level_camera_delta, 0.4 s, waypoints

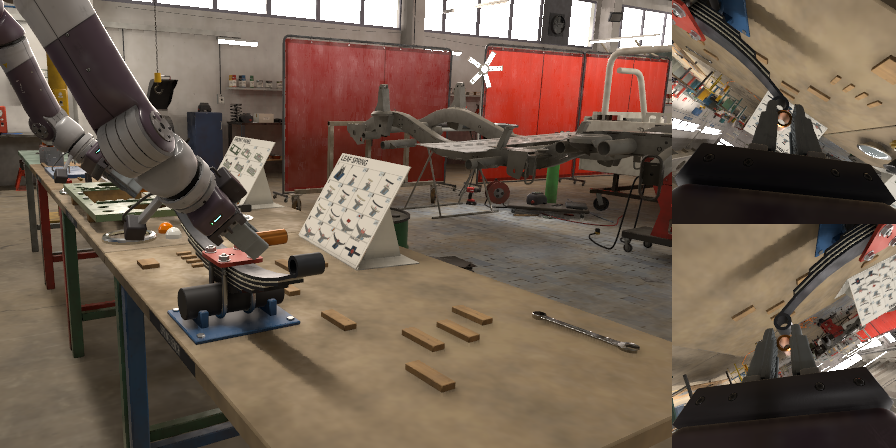R -112 188 782, 47 64 61, -49 -38 78, 20. L -450 200 1317, 75 65 14, -49 39 78, 20. Base. Camera 425, 0 20 98, 100 -2 0

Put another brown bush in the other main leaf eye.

R503502501500500500480 L503501501500500500480
